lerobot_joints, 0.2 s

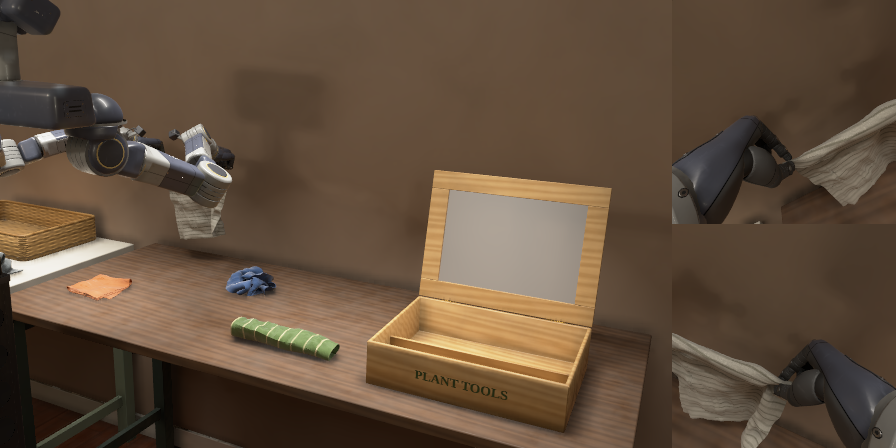R joints 14 70 -64 63 29 -49 51, 739 -25 1127, 36 26 -90, 93 1 37, 0, tips 14 38 125, 16 53 126, 6 45 63, -10 43 56, -22 42 51. L joints 36 71 -68 68 46 -44 34, 737 190 1128, 36 -22 -90, -93 -1 -37, 0, tips 15 -36 124, 17 -51 125, 6 -45 63, -10 -43 56, -22 -42 51. Torso joints 682. Base. Camera -999 -1355 1538, 86 45 -25, 47 -88 2
{"right_j1.pos": 14.4, "right_j2.pos": 70.5, "right_j3.pos": -64.0, "right_j4.pos": 62.7, "right_j5.pos": 29.0, "right_j6.pos": -48.7, "right_j7.pos": 51.2, "right_grip.pos": 0, "right_thumb_x.pos": 14.5, "right_thumb_y.pos": 38.2, "right_thumb_z.pos": 125.5, "right_index_x.pos": 16.4, "right_index_y.pos": 52.6, "right_index_z.pos": 125.8, "right_middle_x.pos": 6.3, "right_middle_y.pos": 44.9, "right_middle_z.pos": 62.6, "right_ring_x.pos": -10.2, "right_ring_y.pos": 42.7, "right_ring_z.pos": 55.8, "right_little_x.pos": -21.9, "right_little_y.pos": 42.1, "right_little_z.pos": 50.9, "left_j1.pos": 35.8, "left_j2.pos": 71.3, "left_j3.pos": -67.6, "left_j4.pos": 67.9, "left_j5.pos": 46.1, "left_j6.pos": -44.2, "left_j7.pos": 33.8, "left_grip.pos": 0, "left_thumb_x.pos": 15.4, "left_thumb_y.pos": -36.2, "left_thumb_z.pos": 124.2, "left_index_x.pos": 16.7, "left_index_y.pos": -50.8, "left_index_z.pos": 125.4, "left_middle_x.pos": 6.4, "left_middle_y.pos": -45.0, "left_middle_z.pos": 62.9, "left_ring_x.pos": -10.0, "left_ring_y.pos": -43.1, "left_ring_z.pos": 56.0, "left_little_x.pos": -21.8, "left_little_y.pos": -41.8, "left_little_z.pos": 50.8, "t1.pos": 682.1, "forward.pos": 0.0, "left.pos": 0.0, "turn_left.pos": 0.0}

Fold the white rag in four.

{"right_j1.pos": 14.2, "right_j2.pos": 72.2, "right_j3.pos": -63.2, "right_j4.pos": 63.0, "right_j5.pos": 30.5, "right_j6.pos": -50.3, "right_j7.pos": 50.4, "right_grip.pos": 0, "right_thumb_x.pos": 17.1, "right_thumb_y.pos": 59.7, "right_thumb_z.pos": 117.6, "right_index_x.pos": 20.2, "right_index_y.pos": 32.7, "right_index_z.pos": 117.5, "right_middle_x.pos": 6.3, "right_middle_y.pos": 44.7, "right_middle_z.pos": 63.2, "right_ring_x.pos": -10.3, "right_ring_y.pos": 42.8, "right_ring_z.pos": 55.6, "right_little_x.pos": -21.5, "right_little_y.pos": 42.0, "right_little_z.pos": 51.1, "left_j1.pos": 35.7, "left_j2.pos": 73.1, "left_j3.pos": -66.9, "left_j4.pos": 68.1, "left_j5.pos": 47.4, "left_j6.pos": -45.8, "left_j7.pos": 33.7, "left_grip.pos": 0, "left_thumb_x.pos": 16.7, "left_thumb_y.pos": -53.5, "left_thumb_z.pos": 117.9, "left_index_x.pos": 20.5, "left_index_y.pos": -31.8, "left_index_z.pos": 116.7, "left_middle_x.pos": 6.4, "left_middle_y.pos": -45.0, "left_middle_z.pos": 62.8, "left_ring_x.pos": -10.1, "left_ring_y.pos": -43.3, "left_ring_z.pos": 56.0, "left_little_x.pos": -21.4, "left_little_y.pos": -41.8, "left_little_z.pos": 50.7, "t1.pos": 666.3, "forward.pos": 0.0, "left.pos": 0.0, "turn_left.pos": 0.0}
